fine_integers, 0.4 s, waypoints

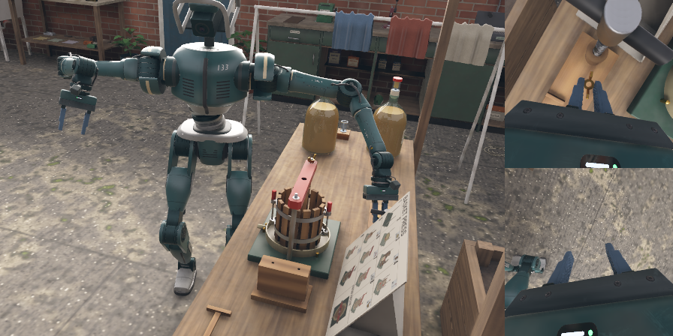R 363 -417 321, 35 -19 -92, 37 -87 32, 60. L 415 644 67, 41 3 -91, 7 -100 0, 18. Base. Camera 1696 214 913, -89 -1 -46, -4 100 5
36337,-41693,32063,27744,6189,4452,5996,41483,64407,6692,-30537,-1120,-6513,1799,0,0,0

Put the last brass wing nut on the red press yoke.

36328,-41698,32058,27746,6190,4452,5996,41679,63608,21259,-30940,2175,-6563,0,-9,0,0
